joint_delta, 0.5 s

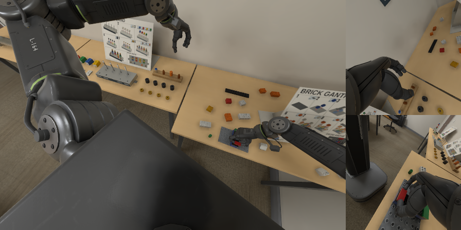R joints 76 37 -109 86 116 -56 -65, 427 -127 827, -19 -18 -97, -24 96 -13, 17, tips 14 19 91, 15 58 91, 6 38 52, -9 36 47, -19 35 43. L joints 129 73 -121 114 84 -60 33, 511 310 1126, 0 0 -100, -98 18 0, 45, tips 12 -10 104, 20 -68 105, 5 -68 105, -8 -34 55, -18 -33 50. Torso joints 765. Base. Camera 106 40 1416, 38 29 -88, 61 -79 0

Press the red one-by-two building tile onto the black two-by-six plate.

R498499499499496504501496t500503499i500497499m500499504r500499502l501500502 L500500500500500500500501t500500500i500500500m500500500l501500500 B500500500
